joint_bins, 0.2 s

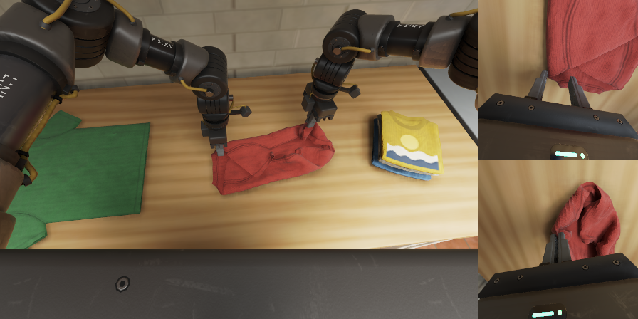R joints 89 24 -109 81 -70 3 44, 578 -228 72, 0 0 -100, -98 -22 0, 3. L joints 95 1 -128 88 -52 6 -87, 512 61 37, 0 0 -100, -99 -10 0, 41. Torso joints 764. Base. Head 0 60. Camera 117 0 642, 50 0 -87, 0 -100 0

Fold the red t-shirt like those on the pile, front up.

128 128 128 128 128 128 128 8 127 127 128 127 128 127 128 96 128 128 128 128 128 128
